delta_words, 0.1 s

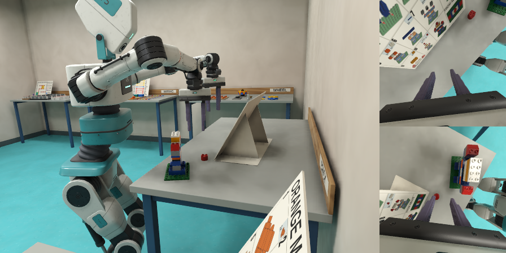R 16 253 1078, -1 100 -1, -100 -1 10, 48. L 117 223 1385, 0 100 0, -91 0 -41, 48. Base. Camera 411, -1 22 97, 100 5 0

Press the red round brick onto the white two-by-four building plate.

R right 25 down 44 away 23 cw 2 tipright 1 L right 0 tipaway 0 B500500500
